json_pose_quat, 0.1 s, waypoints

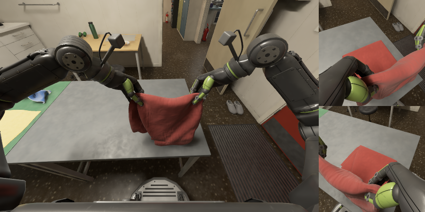R 387 -129 1045, -43 47 -77, 90 24 -36, 5, tips 15 36 125, 21 56 126, 3 56 125, -13 52 122, -28 51 109. L 376 66 1044, -40 -49 -77, -91 20 35, 3, tips 16 -40 123, 21 -59 126, 4 -58 125, -13 -55 122, -28 -54 109. Base. Head 0 48. Camera 101 0 1328, 67 0 -74, 0 -100 0
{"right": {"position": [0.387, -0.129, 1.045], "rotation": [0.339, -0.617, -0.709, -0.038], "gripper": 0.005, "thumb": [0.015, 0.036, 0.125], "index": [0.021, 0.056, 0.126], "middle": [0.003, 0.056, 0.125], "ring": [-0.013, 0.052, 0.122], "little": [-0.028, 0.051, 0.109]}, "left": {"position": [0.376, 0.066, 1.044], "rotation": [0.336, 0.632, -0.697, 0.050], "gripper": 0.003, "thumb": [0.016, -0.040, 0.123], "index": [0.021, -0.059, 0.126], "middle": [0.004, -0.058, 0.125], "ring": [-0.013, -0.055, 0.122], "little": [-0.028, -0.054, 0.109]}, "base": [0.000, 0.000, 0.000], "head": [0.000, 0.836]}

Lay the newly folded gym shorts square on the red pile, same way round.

{"right": {"position": [0.395, -0.130, 1.033], "rotation": [0.353, -0.617, -0.703, -0.028], "gripper": 0.000, "thumb": [0.017, 0.055, 0.118], "index": [0.020, 0.047, 0.122], "middle": [0.004, 0.051, 0.123], "ring": [-0.012, 0.050, 0.122]}, "left": {"position": [0.384, 0.067, 1.032], "rotation": [0.350, 0.633, -0.690, 0.038], "gripper": 0.000, "thumb": [0.019, -0.067, 0.110], "index": [0.020, -0.041, 0.118], "middle": [0.005, -0.052, 0.122], "ring": [-0.013, -0.054, 0.121], "little": [-0.028, -0.055, 0.109]}, "head": [0.005, 0.836]}
